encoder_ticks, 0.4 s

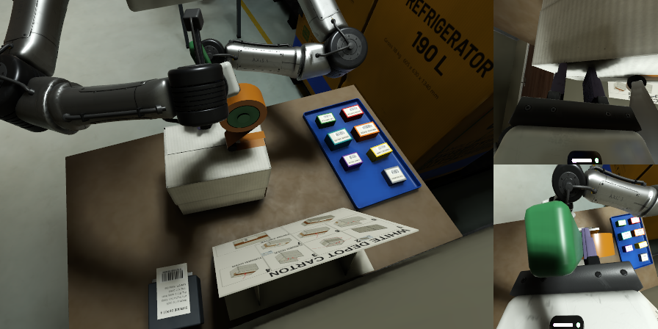R joints 75 22 -70 91 129 -102 77, 424 -23 424, -74 27 -62, 11 95 28, 22. L joints 59 18 -97 127 22 -79 66, 347 -67 225, 44 -43 -79, 70 71 1, 30. Torso joints 481. Base. Camera 820 -102 808, -46 18 -87, 33 94 2
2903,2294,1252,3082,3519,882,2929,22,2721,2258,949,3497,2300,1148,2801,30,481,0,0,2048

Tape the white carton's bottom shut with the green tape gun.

2824,2468,1322,3185,3551,897,2774,0,2719,2257,949,3493,2301,1154,2801,30,479,0,0,2048
